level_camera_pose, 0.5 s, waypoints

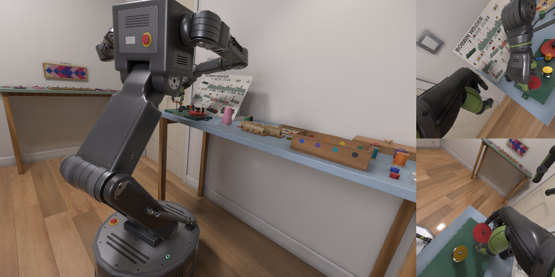R -187 130 1223, -9 99 -13, -83 0 56, 32, tips 15 14 124, 15 77 125, 6 44 67, -10 41 60, -22 41 53. L -244 -10 1330, 0 100 1, -93 0 -36, 13, tips 15 -27 124, 15 -67 125, 6 -44 74, -10 -41 66, -21 -40 60. Base. Camera 1005, 3 28 96, 100 -9 0
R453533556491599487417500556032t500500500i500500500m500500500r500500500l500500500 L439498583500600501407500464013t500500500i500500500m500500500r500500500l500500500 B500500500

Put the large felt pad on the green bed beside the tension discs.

R453536556491599487418500557017t500505500i500494500m500499500r500499501 L439497583500600501406500465012l500500499
